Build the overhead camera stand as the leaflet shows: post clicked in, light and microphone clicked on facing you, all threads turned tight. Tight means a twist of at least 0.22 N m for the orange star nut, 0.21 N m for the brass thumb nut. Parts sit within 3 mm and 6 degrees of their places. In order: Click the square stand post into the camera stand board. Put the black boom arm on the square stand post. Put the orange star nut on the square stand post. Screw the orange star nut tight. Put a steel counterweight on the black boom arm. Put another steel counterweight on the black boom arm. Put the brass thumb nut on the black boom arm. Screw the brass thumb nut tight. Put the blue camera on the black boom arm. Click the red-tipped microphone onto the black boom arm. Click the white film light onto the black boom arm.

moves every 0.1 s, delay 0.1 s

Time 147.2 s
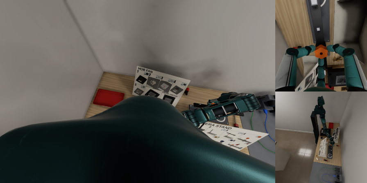C566 R635653289499600499434499425040t500472651i524514651m476514651e563615260

R501500500501448500500
R500499500500448500500
R500499500500452500500
R500499501501458501500t500499501i501500501m500500501
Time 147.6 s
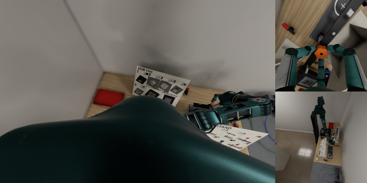C566 R635653289500600499502499400040t500472651i524514651m475514651e571605258

R501500501500462501500
R500499500500473500500
R499499500500487500500t500499500i501501500m499500500
hold
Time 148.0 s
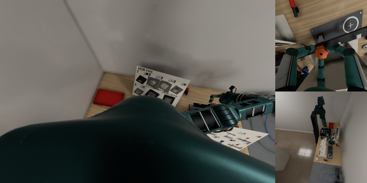C566 R635652289500600500553500415042t500471652i525515652m475515652e580588261

Rt500499500m499501500
hold
Ri501500501
Rt500502501i498499501m502499501
R500500500500501500500t500504500i497498500m503498500
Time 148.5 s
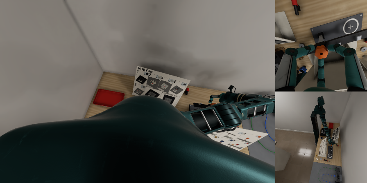C566 R635652289500600499555500417044t500470652i527515652m474515652e581587261

R500500500500502500500t500501500i498499500m501499500
R499500500500504500500t500510496i487492495m513493495
R500500500500510500500t500518492i477487488m523487488
R500500500500523500500t500521491i474485485m527485485
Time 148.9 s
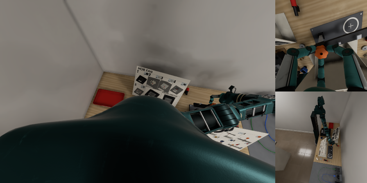C566 R635653289500600499551500414034t500475651i522513652m477513652e580588260

R500500500500536500500t500512495i482490491m518490491
R499500500500545499500t500511496i485491493m516491493
R499500500500551499500t500510496i486492493m515492493
R499500500500554499500t500511496i485491493m516491493
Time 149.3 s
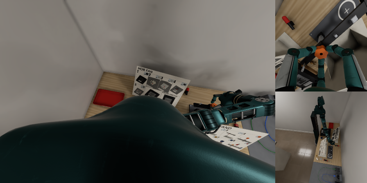C566 R635653289500600499500499400033t500476651i522512651m478513651e573603258

R499501500500555500500t500510496m515491493
R499501500500556500500i486492494m514492494
R499501500500555500500
R499501500500541499500t500509497i487493494m513493494
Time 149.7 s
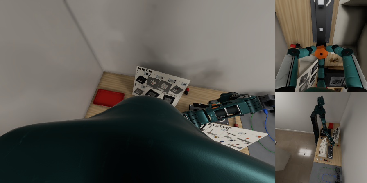C566 R635653289499600500429500429033t500476651i522512652m478513651e563614259

R499501501499520499500
R499501501499506500500t500508497m513493495
Ri488493495m512493495
Rt500507498i489494496m511494496
